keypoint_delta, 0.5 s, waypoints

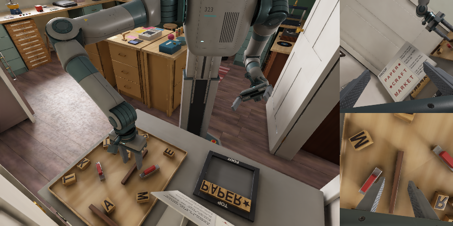R -139 635 411, 0 100 0, -90 0 43, 56. L 351 471 607, -54 -15 -83, -67 67 32, 128. Base. Camera 1530, 1 66 75, 100 -2 0

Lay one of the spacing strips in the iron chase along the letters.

R501514499475500510522499488 L500500500500500500500500500 B500500500
